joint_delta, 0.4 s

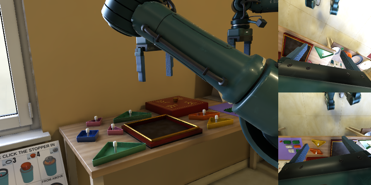R joints -16 134 36 103 -46 93 -146, 381 -289 322, 0 0 -100, 0 100 0, 110. L joints 128 22 -104 81 -56 97 -124, 460 92 313, 0 0 -100, 0 100 0, 110. Torso joints 266. Base. Camera -37 611 404, 73 -65 -20, -67 -74 -6

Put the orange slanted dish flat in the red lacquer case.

R498499499499500500498500 L499498500497500501499500 B568459470
